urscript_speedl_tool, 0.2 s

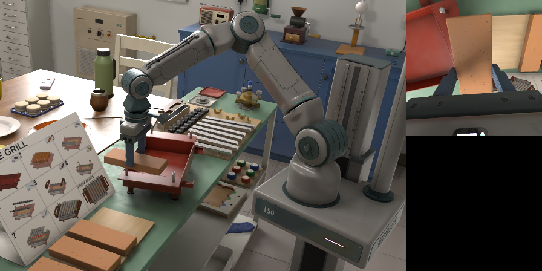R -149 630 1157, 0 100 -1, -31 -1 -95, 62. Base. Camera 802, 3 43 90, 100 -7 0

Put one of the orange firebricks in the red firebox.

speedl(in_tool([-0.005, -0.219, -0.054, 0.01, -0.02, -0.16]), a=5)
rq_move(135)
set_base([0.000, 0.000, 0.00])
